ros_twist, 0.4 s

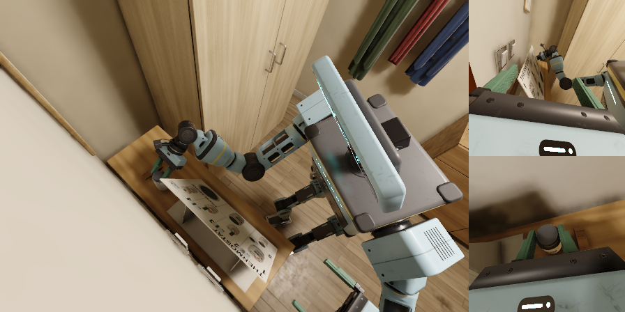R 695 -250 111, 69 36 -63, 47 -88 1, 43. L 361 236 337, 44 -90 -7, -90 -44 4, 110. Base. Camera 568 166 921, -19 -45 -87, -95 30 6

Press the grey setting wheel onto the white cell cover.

right_twist: {linear: {x: -0.001, y: 0.001, z: 0.028}, angular: {x: 0.00, y: 0.00, z: 0.00}}
right_gripper: {position: 0.033}
left_twist: {linear: {x: 0.000, y: 0.000, z: 0.000}, angular: {x: 0.00, y: 0.00, z: 0.00}}
left_gripper: {position: 0.110}
cmd_vel: {linear: {x: 0.000, y: 0.000}, angular: {z: 0.000}}
